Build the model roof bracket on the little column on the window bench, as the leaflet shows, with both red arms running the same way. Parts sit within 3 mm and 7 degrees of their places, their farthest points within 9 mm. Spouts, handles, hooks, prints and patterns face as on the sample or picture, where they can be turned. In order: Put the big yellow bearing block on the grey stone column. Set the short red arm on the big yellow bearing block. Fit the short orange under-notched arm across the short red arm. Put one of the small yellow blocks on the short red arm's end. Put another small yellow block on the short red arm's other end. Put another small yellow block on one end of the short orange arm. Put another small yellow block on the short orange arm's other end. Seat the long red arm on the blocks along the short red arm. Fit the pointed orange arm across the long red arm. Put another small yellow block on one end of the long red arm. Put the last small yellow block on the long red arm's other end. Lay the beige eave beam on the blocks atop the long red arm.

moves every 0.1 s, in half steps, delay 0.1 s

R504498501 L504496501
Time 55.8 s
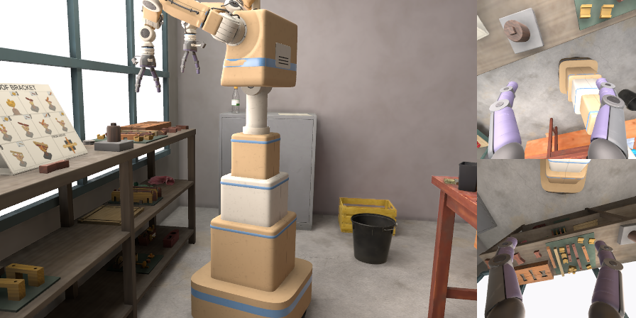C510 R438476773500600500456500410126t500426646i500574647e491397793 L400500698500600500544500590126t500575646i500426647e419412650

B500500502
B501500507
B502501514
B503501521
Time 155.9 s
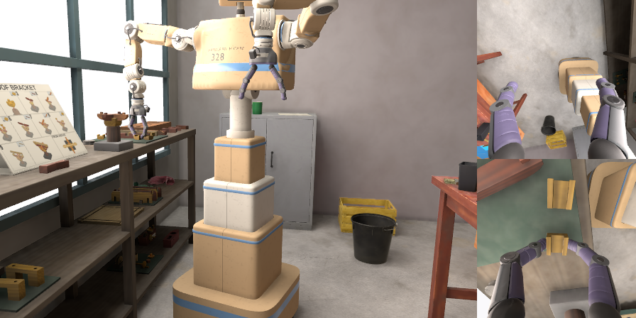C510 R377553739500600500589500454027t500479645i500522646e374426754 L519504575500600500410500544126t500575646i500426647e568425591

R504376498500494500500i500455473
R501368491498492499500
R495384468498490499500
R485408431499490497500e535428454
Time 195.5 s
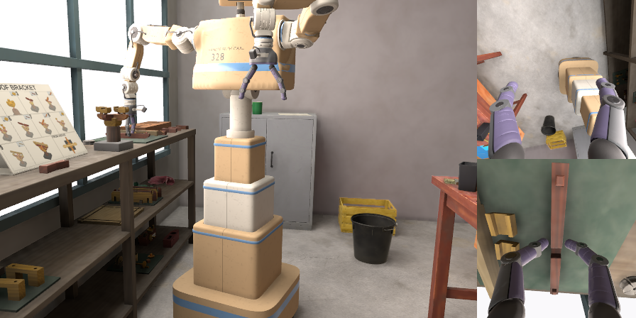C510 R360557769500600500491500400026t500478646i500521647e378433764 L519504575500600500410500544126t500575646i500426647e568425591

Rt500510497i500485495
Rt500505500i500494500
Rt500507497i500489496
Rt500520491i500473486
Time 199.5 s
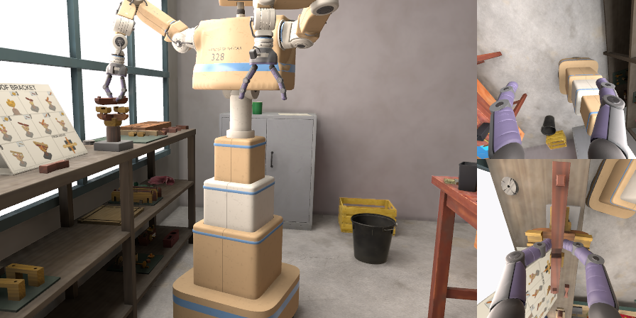C510 R366510685488599500597512477012t500486645i500515646e378403725 L519504575500600500410500544126t500575646i500426647e568425591

R502508501
R502506501
R502504501
R502504501
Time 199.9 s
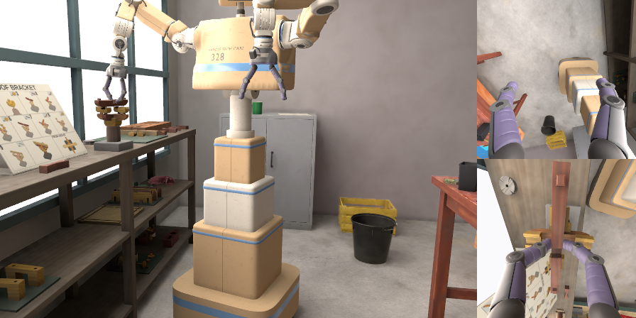C510 R366512685488599500597512477012t500486645i500515646e377404724 L519504575500600500410500544126t500575646i500426647e568425591

R503502502
R506498502
R507498500
R507498500
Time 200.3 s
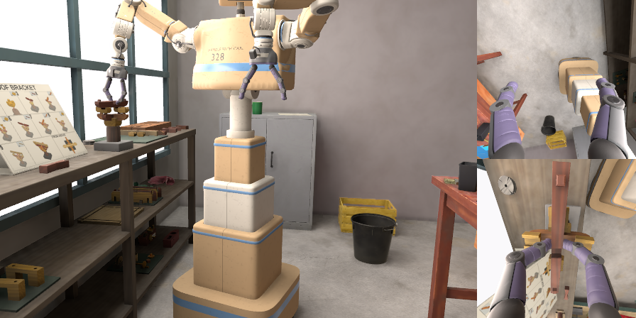C510 R366513685488599500596512477012t500486645i500515646e377404724 L519504575500600500410500544126t500575646i500426647e568425591

R504498501498500499500
R502498501497500493500
R499500502497500491500
R498502503496500488500
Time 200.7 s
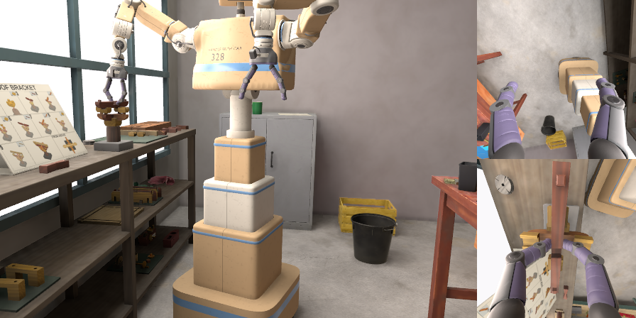C510 R366514684492600499597508476012t500486645i500515646e376405725 L519504575500600500410500544126t500575646i500426647e568425591

R498502503497500486500
R496500502497500486500
R498502503497500491500
R501506503498500496500
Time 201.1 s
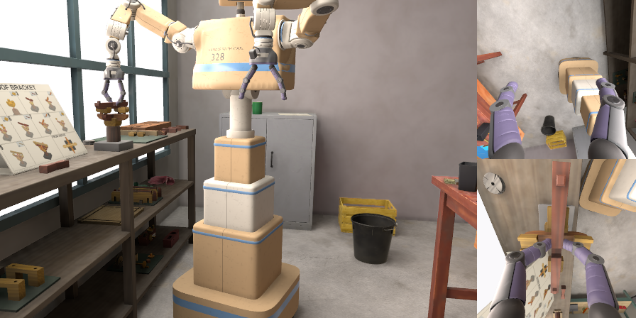C510 R365515685500600497597499476012t500486645i500515646e375408728 L519504575500600500410500544126t500575646i500426647e568425591

R503508502
R503510502
R503514502
R503518502
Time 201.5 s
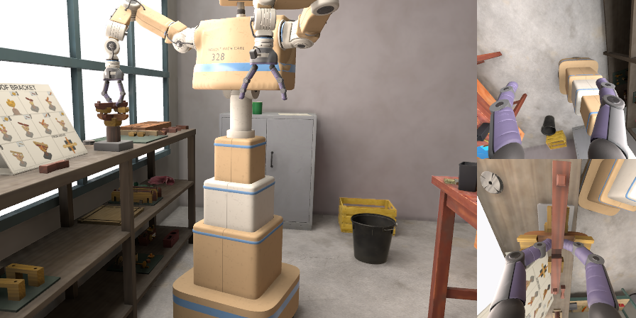C510 R365516685501600496597498476012t500487644i500515646e374409729 L519504575500600500410500544126t500575646i500426647e568425591

R501522503
R502520504
R502514504
R502508504
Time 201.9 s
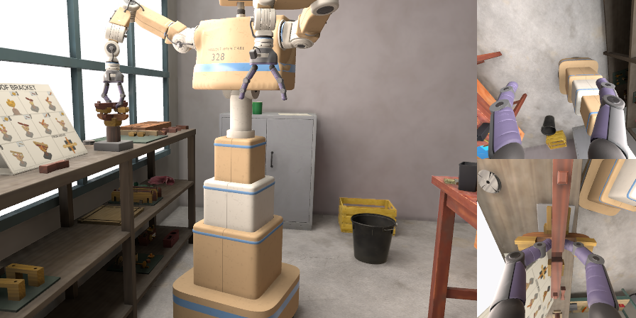C510 R365518685501600496597498476012t500487644i500515646e374410728 L519504575500600500410500544126t500575646i500426647e568425591

R502504504
R502502504
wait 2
R503500502
R503498502
R502496504
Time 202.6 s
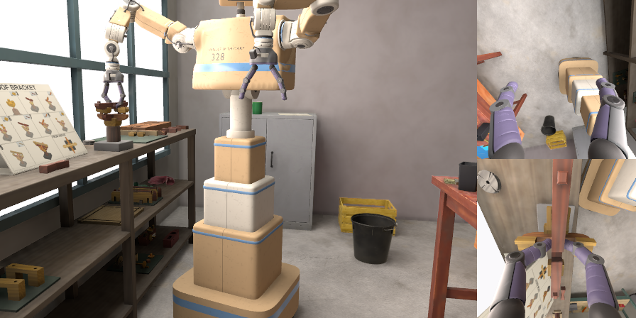C510 R365518685501600496597498476012t500487645i500515646e374410728 L519504575500600500410500544126t500575646i500426647e568425591

R502494504
hold
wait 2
Rt500515493i500475488
Rt500501500i500499500
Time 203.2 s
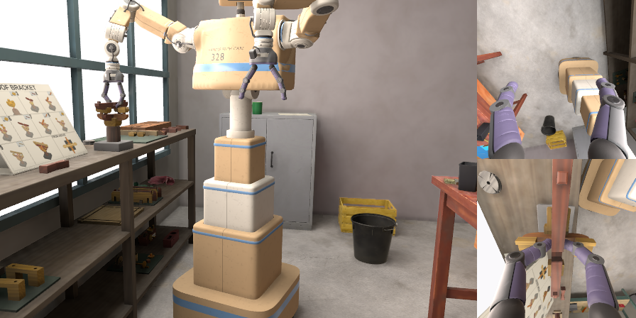C510 R365517685501600496597498476012t500487645i500515646e374410728 L519504575500600500410500544126t500575646i500426647e568425591

Rt500498500i500502500
Rt500496500i500504500
hold
hold
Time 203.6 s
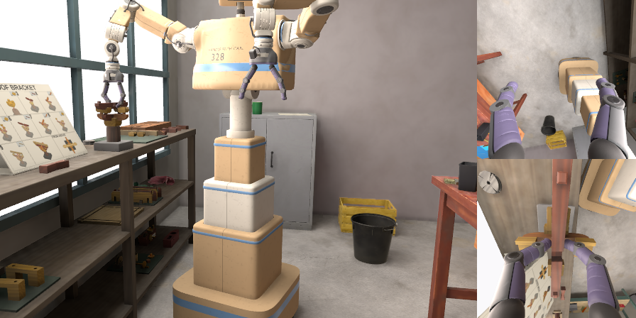C510 R365517685501600496597498476018t500484645i500518647e374410728 L519504575500600500410500544126t500575646i500426647e568425591

Rt500498500i500502500
Rt500497501
R503490502
R503478502i500501500
R503462499t500499500
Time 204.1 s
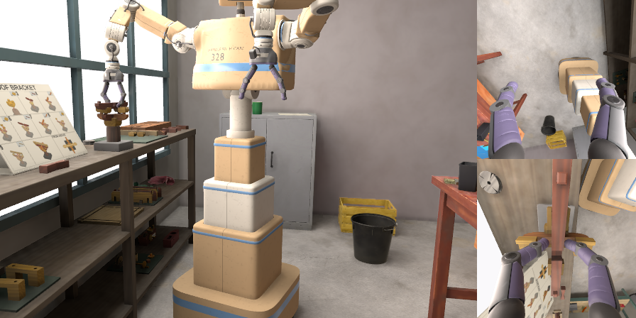C510 R365516685501600496597498476025t500479646i500521647e374409729 L519504575500600500410500544126t500575646i500426647e568425591

R503450499502500501500t500499500
R501454491504500501500
R499468480506500502500
R500484478506500502500
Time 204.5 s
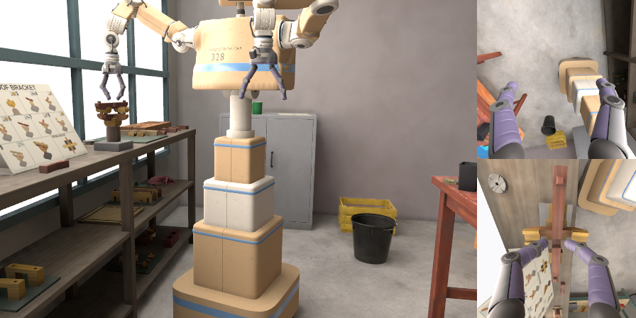C510 R365508683501600498597499476026t500478646i500521647e377405729 L519504575500600500410500544126t500575646i500426647e568425591

hold
hold
R502498504
hold
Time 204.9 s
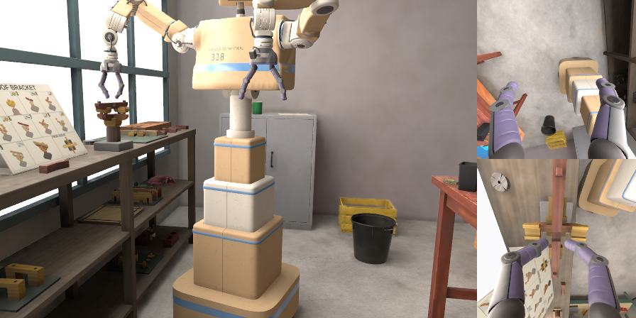C510 R365507681500600500597500476026t500478646i500521647e378403725 L519504575500600500410500544126t500575646i500426647e568425591

Rt500505500i500495500
hold
Rt500505500i500495500
Rt500505500i500495500
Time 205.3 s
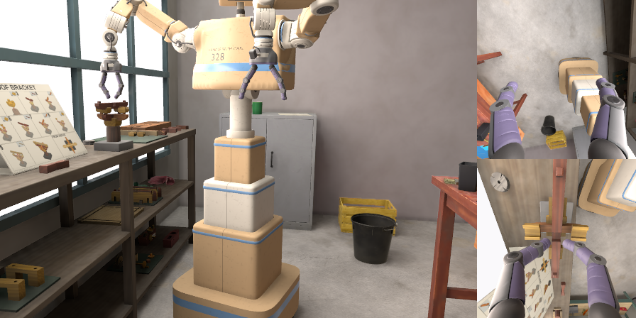C510 R365507681500600500597500476018t500483646i500517647e378403725 L519504575500600500410500544126t500575646i500426647e568425591

Rt500505500i500495500
Rt500505500i500495500
Rt500505500i500495500
Rt500505500i500495500
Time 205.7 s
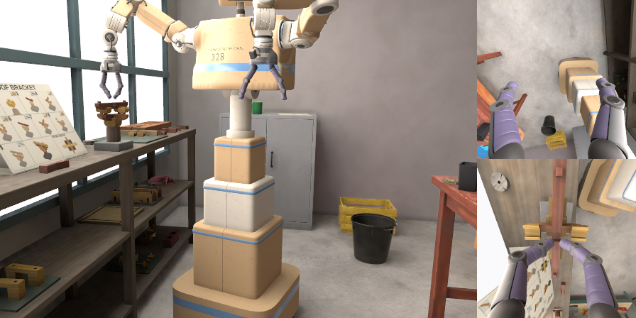C510 R365507681500600500597500476007t500489646i500512647e378403725 L519504575500600500410500544126t500575646i500426647e568425591

Rt500505500i500495500
Rt500504500i500495500
R502500501t500503499i500494498
R502504501t500514493i500480489
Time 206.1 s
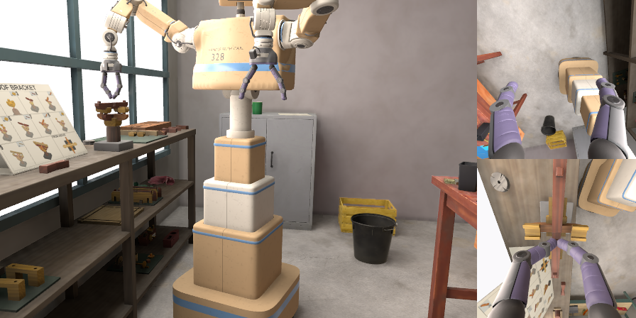C510 R365507681500600500597500476000t500493646i500508647e378403725 L519504575500600500410500544126t500575646i500426647e568425591

R502506501t500518490i500474485
R503508502t500511495i500484492
R503508502t500503499i500495498
R503510502t500501499i500496498
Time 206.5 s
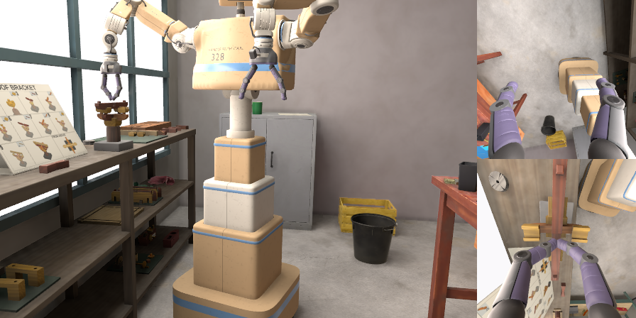C510 R365509681500600500597500476000t500495646i500506646e377404724 L519504575500600500410500544126t500575646i500426647e568425591

R502508501i500496498
R502508501i500496498
R501508503
R502510504
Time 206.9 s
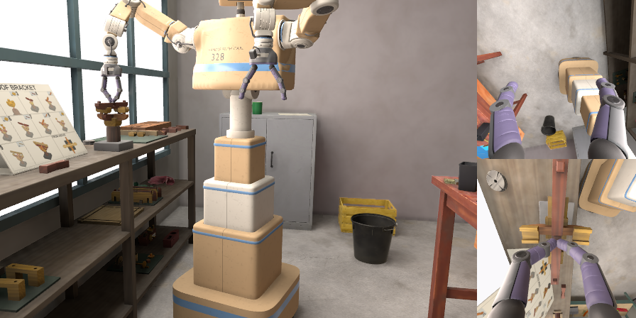C510 R365512681500600500597500476000t500493646i500507646e376405723 L519504575500600500410500544126t500575646i500426647e568425591

R503508502t500502499
R503508502
R502506501
R502506501
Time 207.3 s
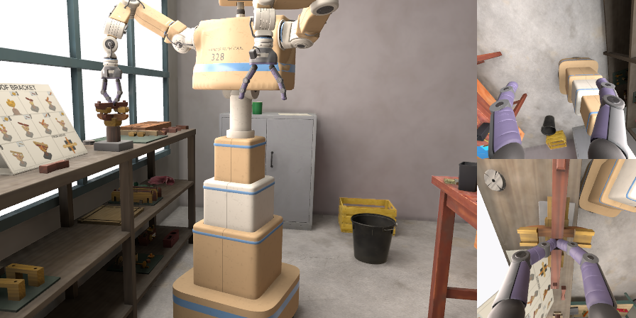C510 R365514681500600500597500476000t500493646i500507646e375407723 L519504575500600500410500544126t500575646i500426647e568425591

R503506502
R503510502t500511495i500484492
R503514502t500522487i500468479
R503518502t500529480i500459467
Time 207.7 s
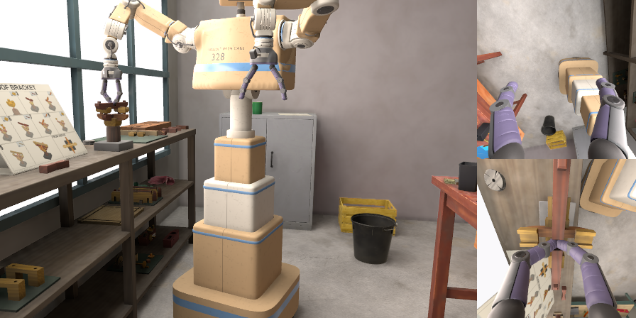C510 R364515681500600500597500476000t500495644i500506645e375407722 L519504575500600500410500544126t500575646i500426647e568425591

R503520502t500528481i500460468
R503524502i500460469
R502526504
R501528506t500498503i500498502
